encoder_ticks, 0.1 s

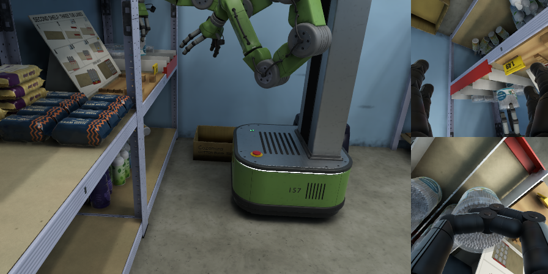R joints 8 58 34 18 124 142 -20, 685 -280 630, 0 0 -100, -72 69 0, 0, tips 18 27 95, 18 -4 118, -18 50 147, -18 -50 147. L joints -41 -23 56 112 132 133 27, 392 -85 610, 46 -43 -78, 79 59 13, 126, tips 18 74 147, 18 -74 147, -18 -74 147, -18 74 147. Torso joints 271. Base. Camera 296 1318 817, 4 -92 -39, -100 -5 3
2135,2711,2432,2258,3460,3669,1823,0,18,27,95,18,-4,118,-18,50,147,-18,-50,147,1577,1782,2682,3322,3553,3562,2357,126,18,74,147,18,-74,147,-18,-74,147,-18,74,147,271,0,0,2048

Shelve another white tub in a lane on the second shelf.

2136,2707,2434,2261,3461,3669,1824,0,18,28,101,18,-12,108,-18,34,146,-18,-34,146,1577,1782,2682,3322,3554,3562,2357,126,18,74,147,18,-74,147,-18,-73,147,-18,74,147,271,0,0,2048
